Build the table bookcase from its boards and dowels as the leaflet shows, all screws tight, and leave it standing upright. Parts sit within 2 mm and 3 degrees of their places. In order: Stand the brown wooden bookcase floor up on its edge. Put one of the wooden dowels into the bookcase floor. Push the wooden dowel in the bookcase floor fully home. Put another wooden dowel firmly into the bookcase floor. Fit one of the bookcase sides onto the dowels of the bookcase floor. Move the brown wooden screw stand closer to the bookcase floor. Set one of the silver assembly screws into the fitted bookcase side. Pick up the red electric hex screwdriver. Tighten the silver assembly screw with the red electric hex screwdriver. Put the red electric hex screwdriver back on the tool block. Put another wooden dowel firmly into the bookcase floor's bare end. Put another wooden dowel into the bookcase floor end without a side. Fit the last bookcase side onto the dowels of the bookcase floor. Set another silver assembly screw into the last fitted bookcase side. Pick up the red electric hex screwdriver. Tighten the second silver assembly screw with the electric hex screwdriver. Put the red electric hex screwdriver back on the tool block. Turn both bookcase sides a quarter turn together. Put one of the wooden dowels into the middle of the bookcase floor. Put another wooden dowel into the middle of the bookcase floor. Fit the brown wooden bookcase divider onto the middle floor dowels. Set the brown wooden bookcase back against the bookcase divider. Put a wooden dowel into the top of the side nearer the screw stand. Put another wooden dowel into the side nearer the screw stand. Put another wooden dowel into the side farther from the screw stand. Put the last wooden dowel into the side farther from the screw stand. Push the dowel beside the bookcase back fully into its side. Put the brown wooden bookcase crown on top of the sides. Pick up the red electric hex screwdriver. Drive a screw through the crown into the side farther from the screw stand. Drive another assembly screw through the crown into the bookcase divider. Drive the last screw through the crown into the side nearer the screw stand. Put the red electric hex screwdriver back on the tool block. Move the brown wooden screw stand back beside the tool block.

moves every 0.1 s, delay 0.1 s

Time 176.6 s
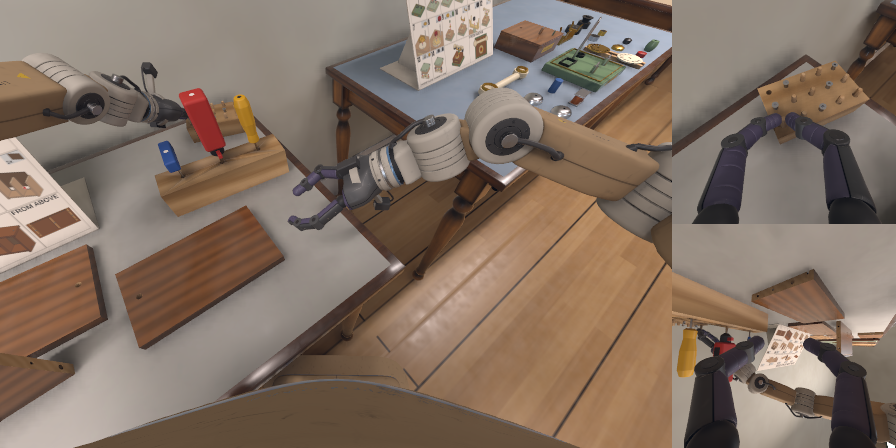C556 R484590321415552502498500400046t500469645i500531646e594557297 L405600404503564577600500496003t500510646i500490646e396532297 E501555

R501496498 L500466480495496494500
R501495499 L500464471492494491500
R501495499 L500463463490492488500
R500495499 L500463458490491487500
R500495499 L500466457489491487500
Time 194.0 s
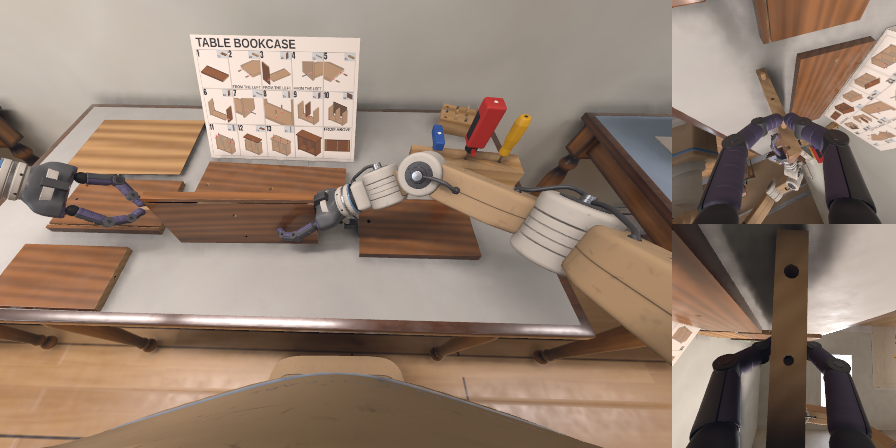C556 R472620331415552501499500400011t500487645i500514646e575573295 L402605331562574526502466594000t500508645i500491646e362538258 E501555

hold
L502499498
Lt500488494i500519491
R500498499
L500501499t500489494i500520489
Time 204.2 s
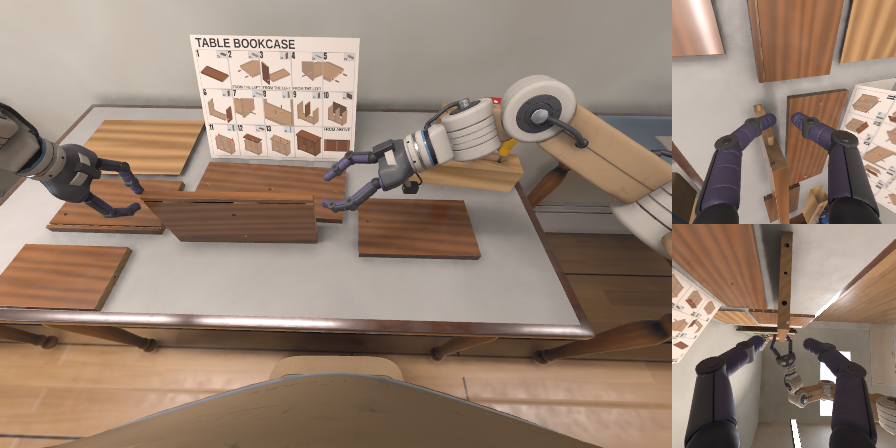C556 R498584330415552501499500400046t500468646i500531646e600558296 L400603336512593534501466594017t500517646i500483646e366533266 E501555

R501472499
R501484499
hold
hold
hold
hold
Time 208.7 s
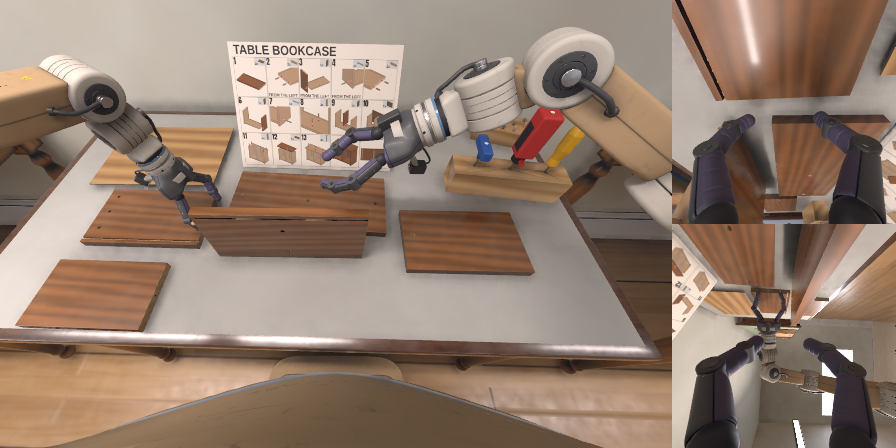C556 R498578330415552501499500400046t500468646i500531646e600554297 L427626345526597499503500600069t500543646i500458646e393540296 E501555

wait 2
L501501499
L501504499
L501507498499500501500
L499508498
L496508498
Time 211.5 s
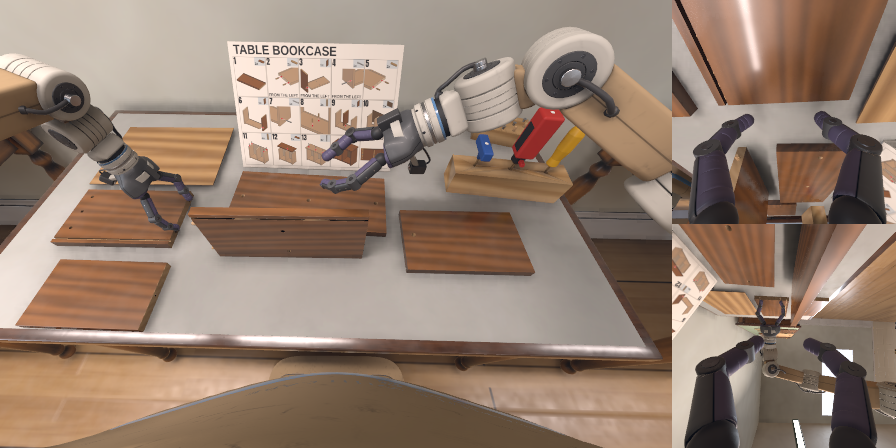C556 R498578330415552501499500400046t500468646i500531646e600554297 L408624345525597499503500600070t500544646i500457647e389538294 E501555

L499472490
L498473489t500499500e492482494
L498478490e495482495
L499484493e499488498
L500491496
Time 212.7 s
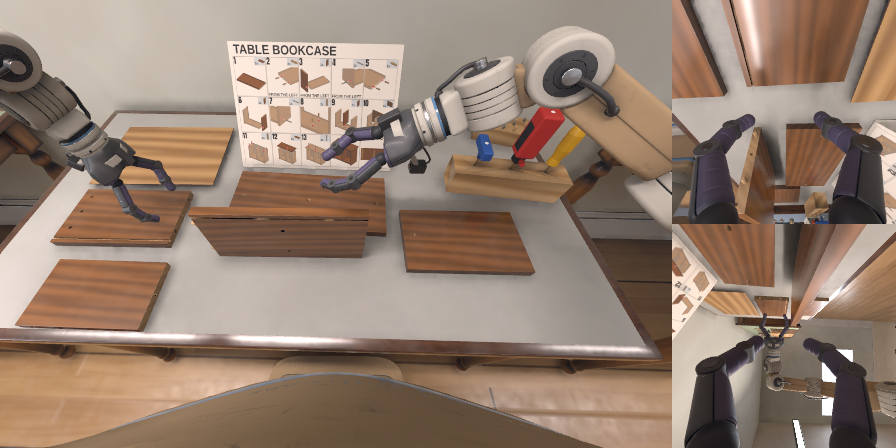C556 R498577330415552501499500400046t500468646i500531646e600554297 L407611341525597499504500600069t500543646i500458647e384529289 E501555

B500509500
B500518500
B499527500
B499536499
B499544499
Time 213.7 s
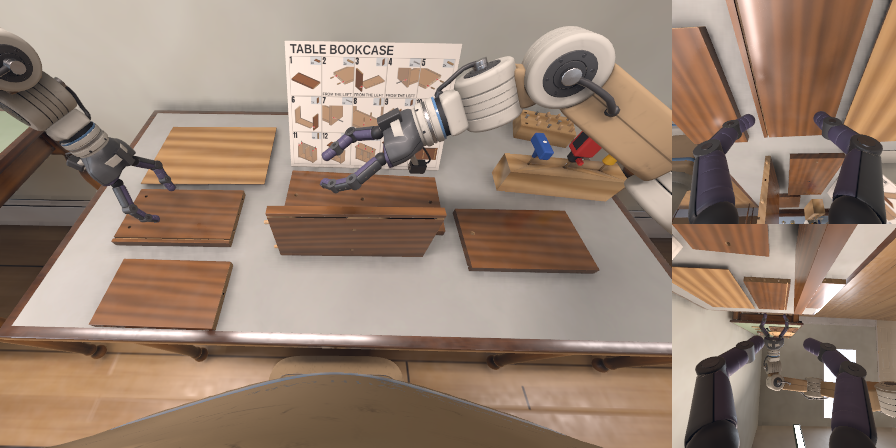C556 R498577330415552501499500400046t500468646i500531646e599554297 L407611341525597499504500600069t500543646i500458647e383529289 E501555

B498570500
B498571499
B498567499
B498565500
B498560500
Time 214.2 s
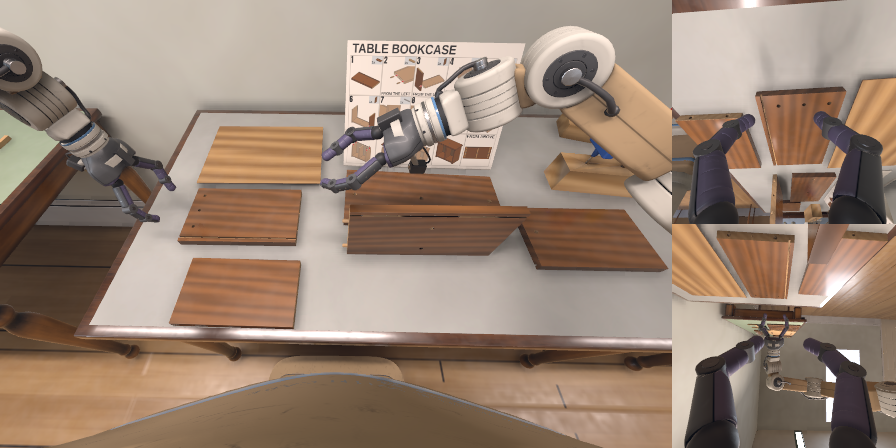C556 R498577330415552501499500400046t500468646i500531646e600554297 L407611341526597499504500600069t500543646i500458647e385529289 E501555

B499557499
B499549499
B499542500
B499533500
B499524500
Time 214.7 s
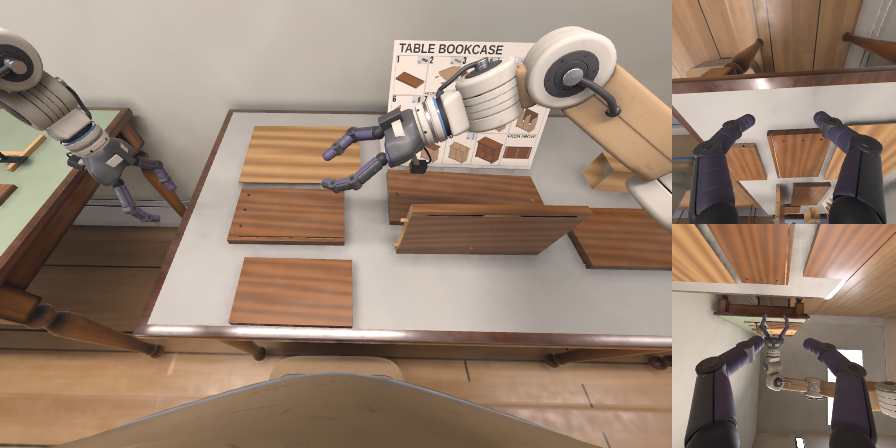C556 R499577330415552501499500400046t500468646i500531646e601554297 L408611341526597499504500600069t500543646i500458647e385529289 E501555

B499514500
hold
hold
R504503501501501497500t500498500i500503500 L506498499502500500500t500502500i500497500
R506508503503501493500t500486500i500514500 L510498499503500500500t500505500i500494500
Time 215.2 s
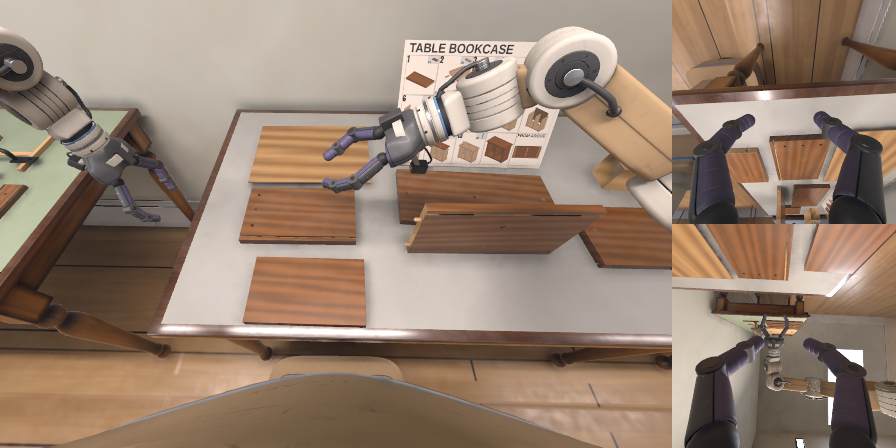C556 R499578331416554502498501400047t500468646i500531646e600553297 L408611341525597500504499600070t500544646i500457647e383529288 E501555

R509513505505502489500t500483500i500517500 L515497500505499500500i500495500
R512516506506503486500t500487500 L521496501507499500500
R515518507507503484500 L524495501508500499500
R515518508507503484500 L524494502507500499500
R514519508507503484500 L524495502507499499500
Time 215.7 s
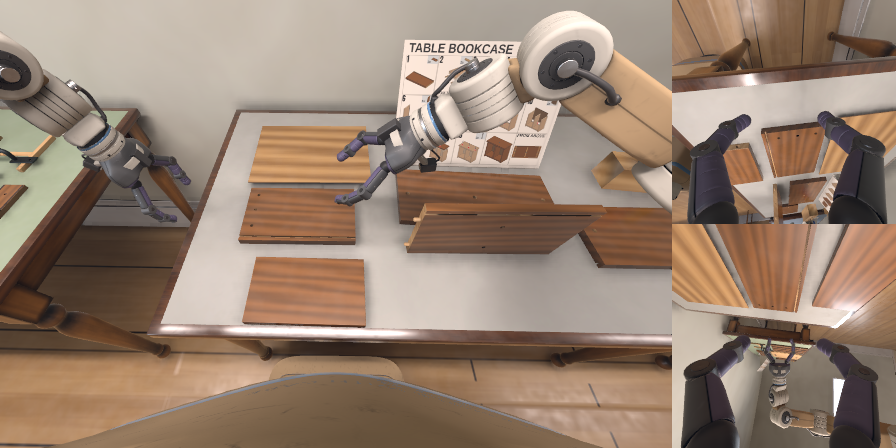C556 R505588335431572512496512401079t500452646i500548646e598548299 L418610342526596511503488599079t500548646i500453647e380530286 E501555

R515519508507503484500 L524495501507499499500
R515519508507503484500 L523495501508500500500
R514519508507503484500 L523496501507500500500
R514519508507503484500e485489506 L524496502507500499500
R514519507507503485500e487487505 L523496501507499499500
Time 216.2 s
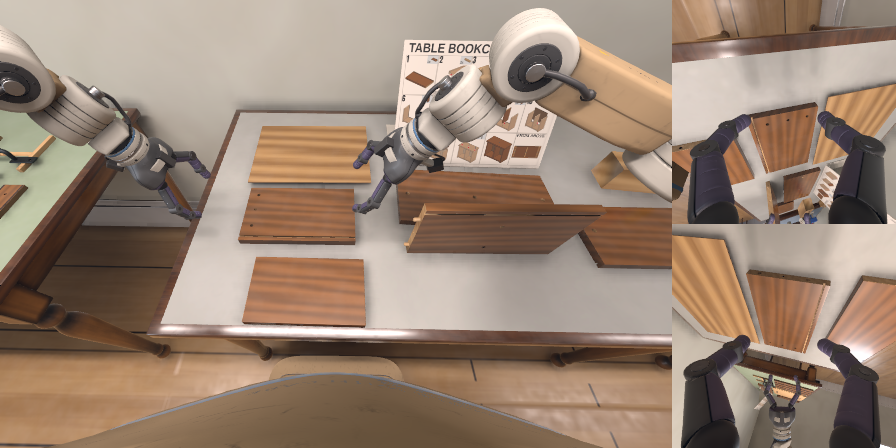C556 R513599341456586525496526403080t500452646i500548646e592543302 L431608344526594524502475597079t500548646i500453647e380531286 E501555

R513516506506503487500e486484505 L520496501507499500500
R511513505505503488500e487487504 L518496501506500500500
R508509504504502491500e489492503 L514497500504500499500
R506507502503501494500 L510497500503500499500
L505498499
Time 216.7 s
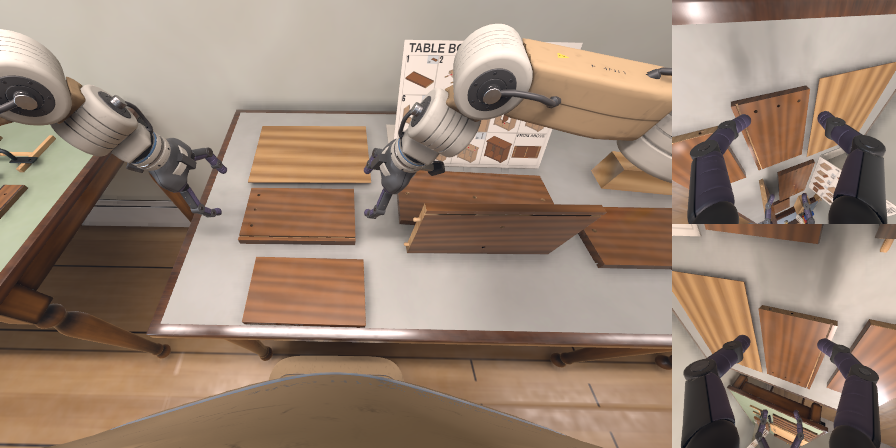C556 R519607344473590533498534406080t500452646i500548646e587538303 L439607345527591532501466594079t500548646i500453647e381532287 E501555

hold
R501499499500500499500
hold
hold
hold
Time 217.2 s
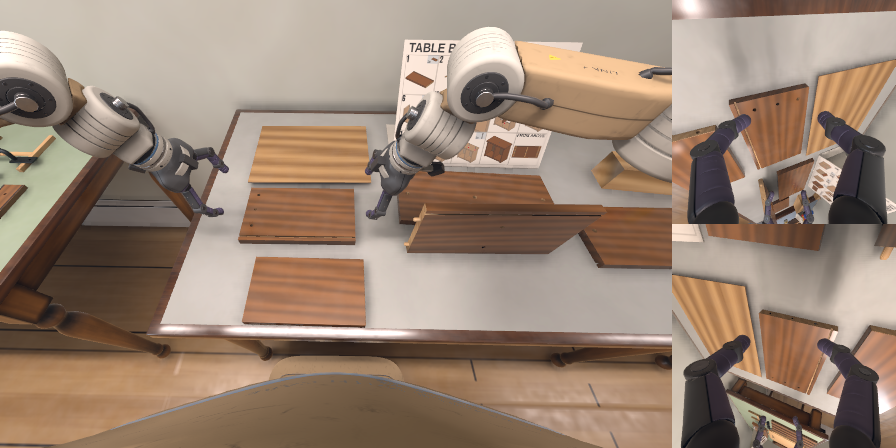C556 R519607344475591533499534406080t500452646i500548646e586538303 L439607345527591533501466594079t500548646i500453647e381532287 E501555

hold
hold
R500498499
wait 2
R501499498
hold
R501500499 L501500499
R500507499 L502507499500500501500
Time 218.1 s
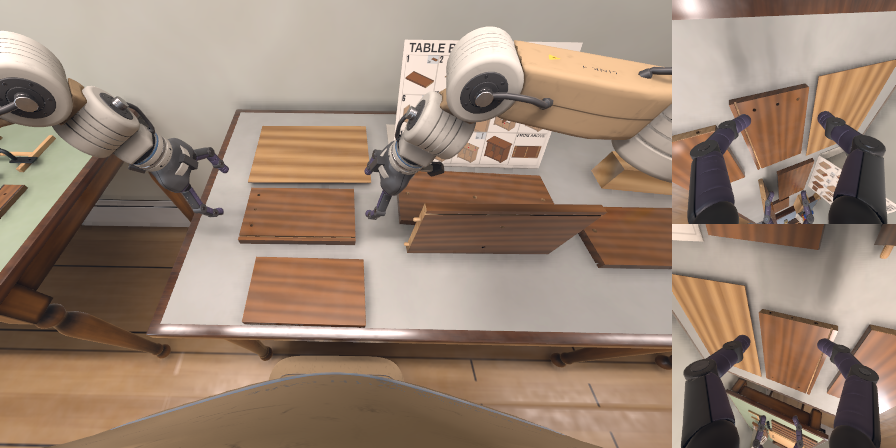C556 R519607344475591533499534406080t500452646i500548646e586538303 L439607345527591533501466594079t500548646i500453647e381532287 E501555

R498515499 L502515499
R497522499 L503521499
R497524499 L503524499
R497523498 L503522499
R498519499 L503519499
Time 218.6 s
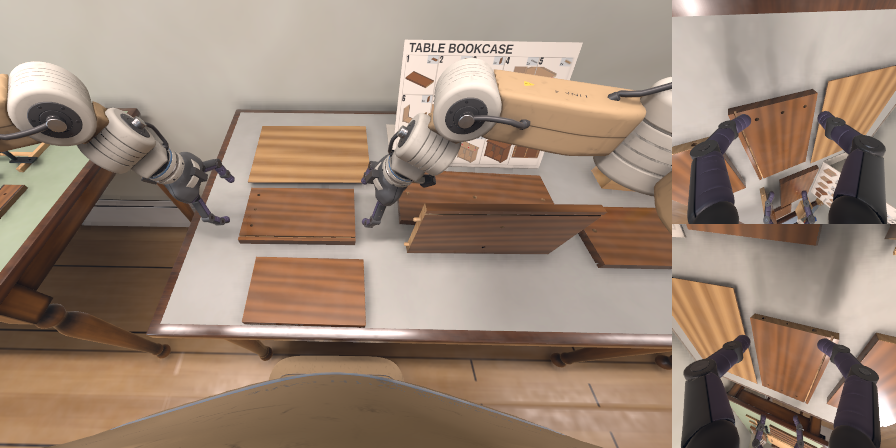C556 R517617344475591533499534406080t500452646i500548646e584545303 L440617345526591532502466594079t500548646i500453647e383538288 E501555

R499516499 L503516499
R500513499 L502512498
R500509498 L502508499
R500506498 L501506499
R500502499 Le502498502
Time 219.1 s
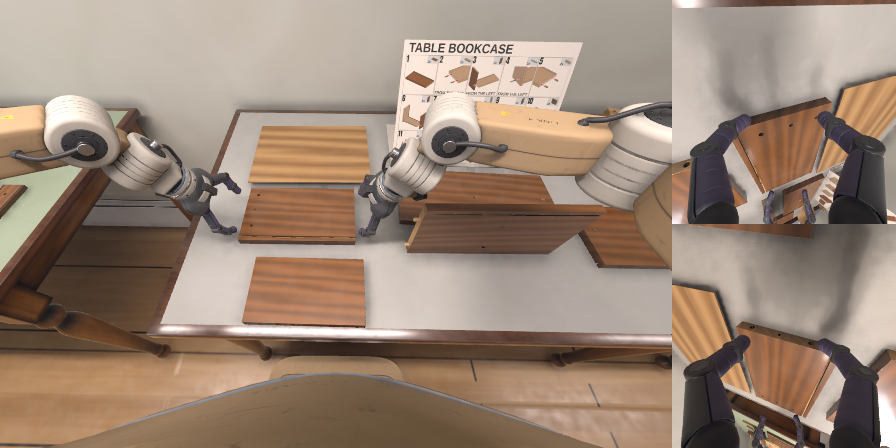C556 R516625344475591533499534406080t500452646i500548646e583549303 L441625346526591532502466594079t500548646i500453647e384542289 E501555

hold
hold
hold
L501499499
hold
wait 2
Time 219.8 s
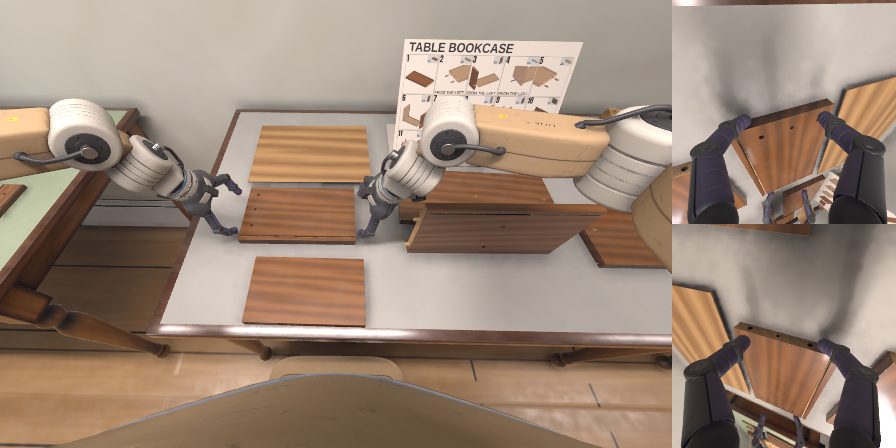C556 R516626344475591533499534406080t500452646i500548646e583549303 L441626345526591533502466594079t500548646i500453647e384540289 E501555

R499499499 L503498499
R494499499 L508498499
R490499499 L512498498
R489498499 L512499498
R488498499 L514498499
R489498498 Li500498500
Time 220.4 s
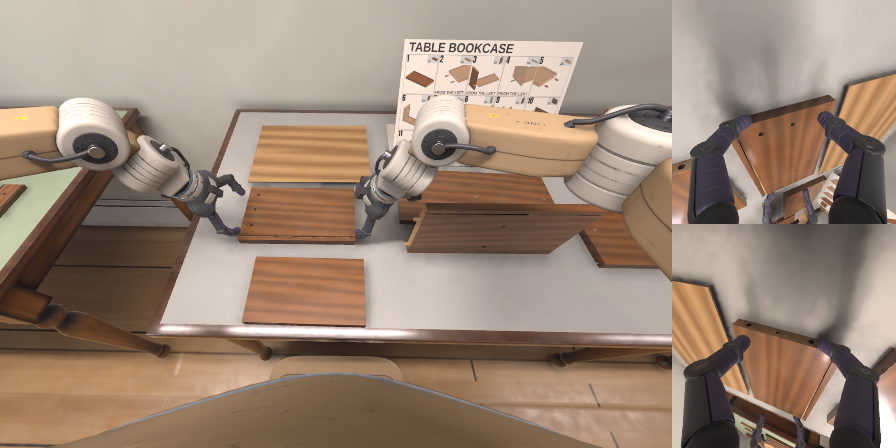C556 R514626344477591533500534406080t500452646i500548646e579549304 L443626345524591532503466594078t500548646i500454646e387540292 E501555

R491498498 L511497499
R492498498i500499501 L510497499i500497501
R493498498501503504500
Ri500499502
hold
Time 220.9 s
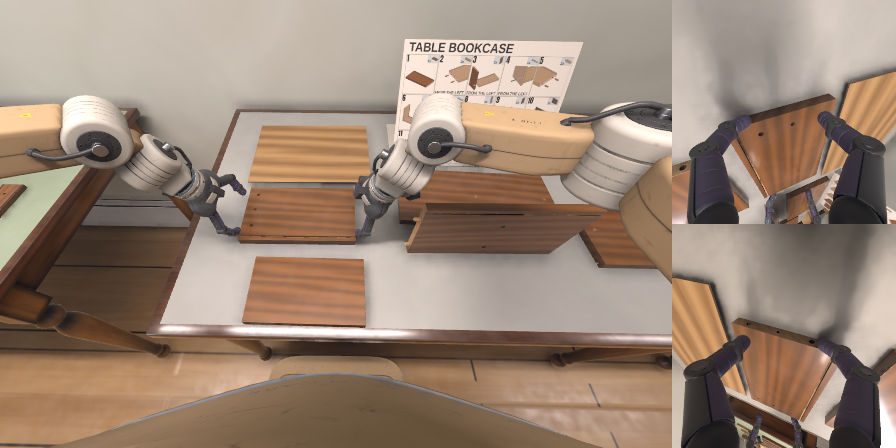C556 R514626344477591533501534406080t500452646i500548646e580549303 L443626345524592532504466594079t500548646i500453646e387540292 E501555

Li500497501
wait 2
R492496499 L510496499
R492492500 L510492500
R492485501 L509485502i500497500
R492478502 L509478503
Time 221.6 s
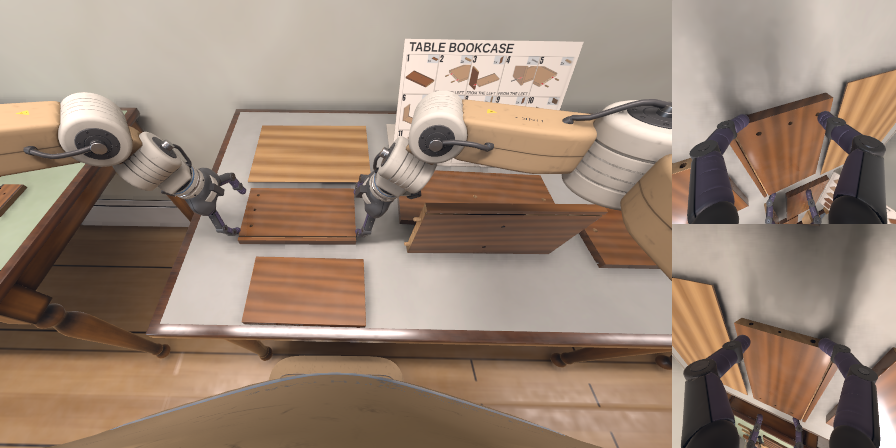C556 R514624345477591533501534406082t500452646i500550647e579547303 L443623346524592532504466594083t500548646i500449647e387539291 E501555

R492472503i500497500 L509472504i500501500
R492467505i500496500 L509467505i500503500
R492461505 L509461506i500505500
R492457504i500495500 L509457506i500506500
R492455503 L509455505i500506500
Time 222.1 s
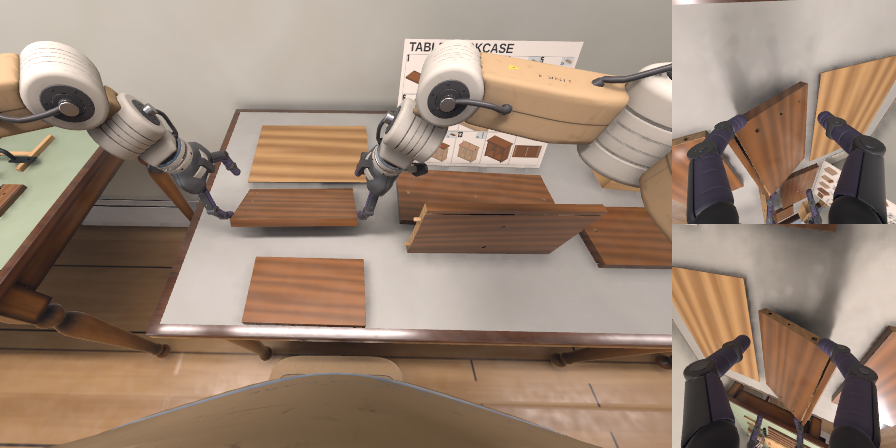C556 R514607348477591534501535406080t500452646i500549647e579537304 L443607348524592532505466594083t500548646i500448646e387530291 E501555

R492460502i500497499 L509460503i500506500
R492465501 L509465503i500507500
R492470500 L509470502
R492477500 L509476501i500506501
R492482500 L509481501i500506501
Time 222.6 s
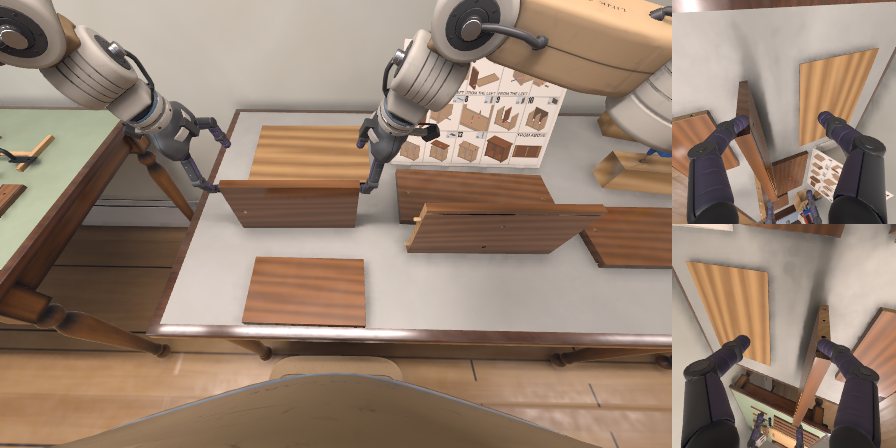C556 R514591349477591533501535406081t500452646i500549646e577528304 L443592350524592532505466594081t500548646i500450646e388523291 E501555

R492487499 L509486501
Ri500496501 Li500507501
hold
R493496498
L509496499i500503500
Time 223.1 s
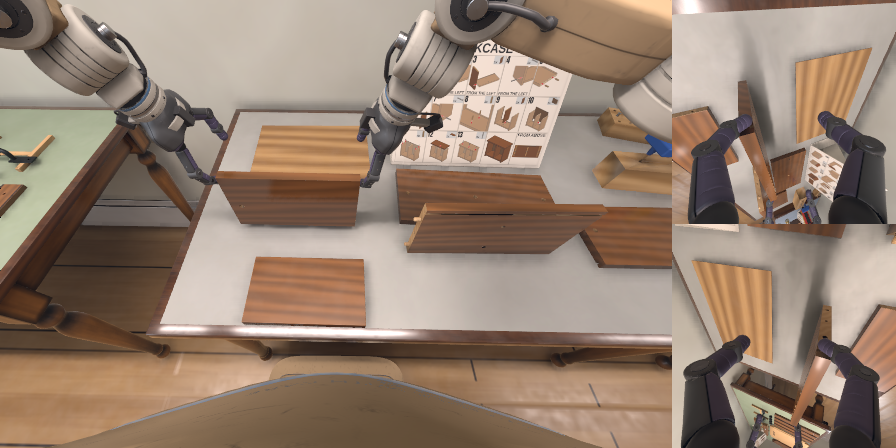C556 R514589349477591533501535406081t500452646i500549646e577526304 L443589350524592532504466594078t500548646i500454647e388521290 E501555

Ri500495501
Li500503500
Li500502500
Ri500495500
Li500501500
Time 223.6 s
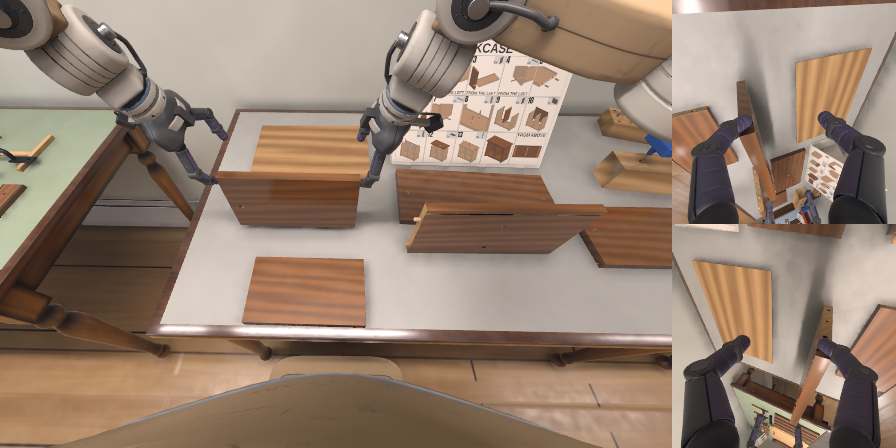C556 R514589349477591533501535406081t500452646i500549647e577526304 L443589350524592532504466594078t500548646i500453647e388521290 E501555

Ri500495500
hold
R493498499 L509498499i500502500
R492501499499502503500 L508501500499498496500
R492504499498503503500 L508504500
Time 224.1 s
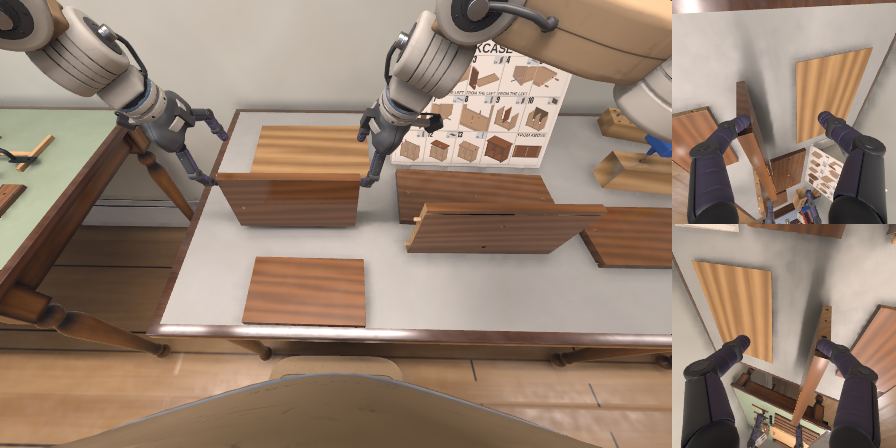C556 R514590349477592533502534406079t500452646i500547647e577527304 L443590350524592531504467594080t500548646i500451646e388522291 E501555

R492505499498503503500 L508506500499498496500
R492504498i500497500 L508505500499498497500
R493502498 L509502499
R493500498 L509499499i500504500
R493498498500502504500i500498500
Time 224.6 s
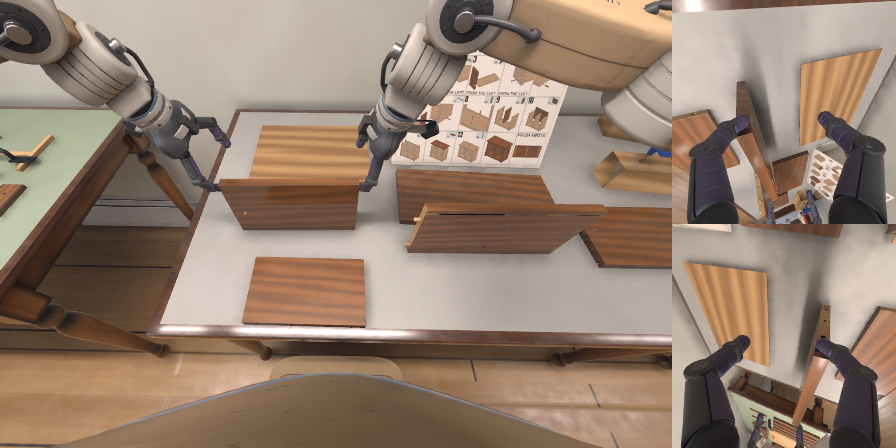C556 R514593349478592531501532405079t500452646i500547647e576528304 L443594350525592530504468595081t500548646i500451646e388524291 E501555

hold
Ri500499500 L509496500
Li500504501
R494497499 L506496499t500489500i500513500
R495497499 L500496499
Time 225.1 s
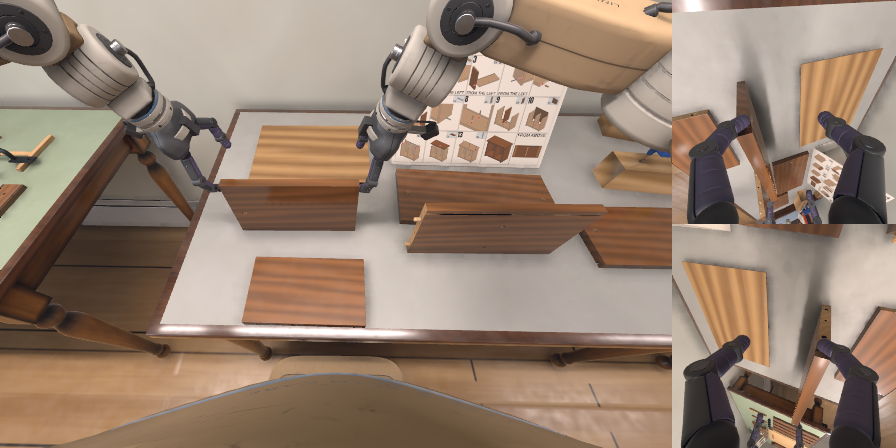C556 R513593349477592531501532405080t500452646i500548646e576529304 L443594350525592530504468595076t500546646i500453647e388524291 E501555

R499497498e503495499 L496491498i500512500
R504497498e506495499 L495482494t500499500i500502500
R508495497e506495499 L495472490t500488498i500517497
R509492497i500501501e508492498 L495464487t500472492i500538487
R507489495i500502500e506489498 L504466486498499499500t500458483i500555471e502478494
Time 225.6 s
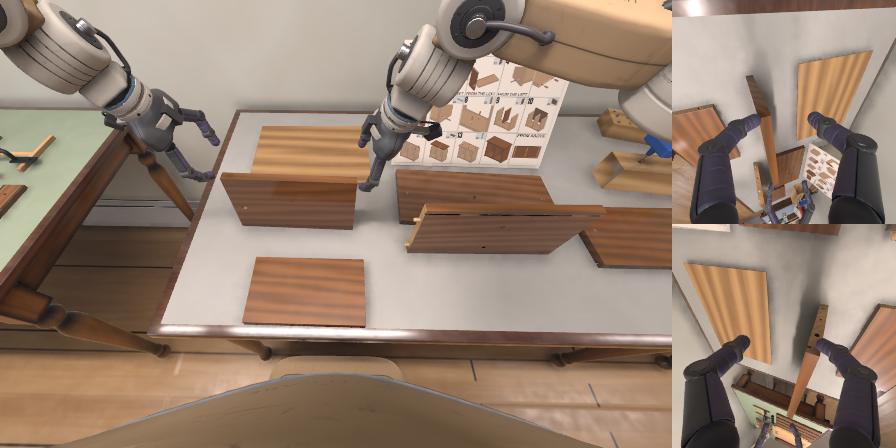C556 R515592349476592532499533405078t500452646i500546647e580526304 L440584347527591531502467595032t500526644i500477644e384520287 E501555

R505485494e503484497 L519474487495499498500t500507502i500491503e515475503
R504485494e501482496 L534487490491499498500e526479512
R503484494e501482495 L543497493489499498500i500470511e536487520
R503484494e500482495 L548502494489499498500e540494523
R502484493e500480494 L549504494489499498500
